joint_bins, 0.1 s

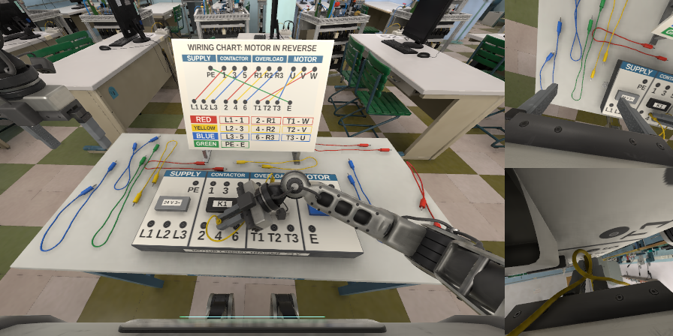R joints 31 28 -62 109 -93 55 -56, 287 77 74, -24 84 -49, -96 -28 -1, 12. L joints 108 75 -99 100 -84 97 -155, 409 399 237, 0 0 -100, 0 -100 0, 110. Torso joints 426. Base. Head 0 50. Camera 115 -1 495, 64 0 -76, 0 -100 0

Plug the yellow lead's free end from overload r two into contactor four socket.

128 128 128 127 128 128 127 8 128 128 128 128 128 128 128 255 128 128 128 128 128 128
